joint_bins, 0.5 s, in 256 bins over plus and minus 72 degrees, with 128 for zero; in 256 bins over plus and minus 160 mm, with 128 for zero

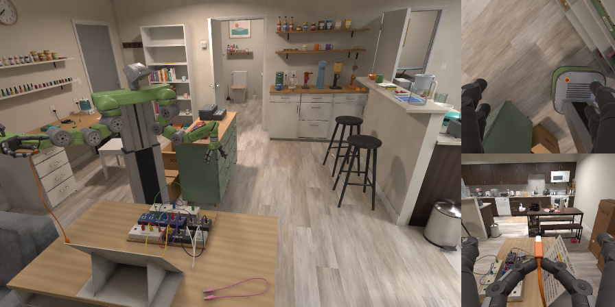R joints 68 77 20 18 150 -146 82, 497 -604 1364, 73 67 -14, 68 -74 0, 126, tips 18 -84 143, 18 82 143, -18 10 146, -18 -8 146. L joints 34 -39 93 64 73 -163 130, 363 384 945, 0 0 -100, 0 -100 0, 126, tips 18 74 147, 18 -74 147, -18 -74 147, -18 74 147. Torso joints 700. Base. Camera 1796 -487 1775, -74 52 -43, 59 81 -4

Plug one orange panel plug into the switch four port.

125 92 149 148 124 131 118 254 128 128 128 128 128 128 128 128 128 128 128 128 128 128 128 128 128 128 128 255 128 128 128 128 128 128 128 128 128 128 128 128 128 128 128 128
